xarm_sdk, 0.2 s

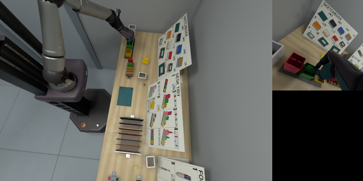R 433 400 106, 1 2 -100, 98 -21 0, 0, tips 15 39 125, 17 51 125, 7 45 64, -11 42 57, -22 42 52. Base. Camera 481 -316 881, 1 36 -93, 100 1 1
arm.set_servo_cartesian([433.0, 400.2, 106.4, 179.7, -1.4, 77.8])
arm.set_gripper_position(0)
arm.move_thumb(15.2, 39.0, 124.8)
arm.move_index(16.6, 51.3, 125.4)
arm.move_middle(6.7, 44.9, 64.1)
arm.move_ring(-10.5, 42.2, 57.1)
arm.move_little(-21.9, 41.6, 52.2)
base.move(0.0, 0.0, 0.0)

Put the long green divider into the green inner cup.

arm.set_servo_cartesian([432.9, 399.2, 82.5, 179.7, -1.4, 77.8])
arm.move_thumb(17.2, 49.9, 121.5)
arm.move_index(17.6, 46.6, 123.5)
arm.move_middle(6.7, 45.0, 64.0)
arm.move_ring(-10.7, 42.4, 56.8)
arm.move_little(-21.4, 41.1, 52.5)
base.move(-0.1, 0.1, 0.0)
